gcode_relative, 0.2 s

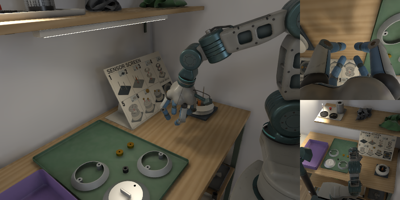R 454 -96 119, 25 -7 -97, 70 70 13, 37, tips 0 -28 158, 29 0 157, 0 28 157, -29 0 157. Base. Camera 119 498 532, 55 -71 -45, -80 -60 -3

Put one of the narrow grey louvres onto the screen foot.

G91 G1 X-4.4 Y46.9 Z-9.7 A2.2 B5.6 C0.4 S37.6
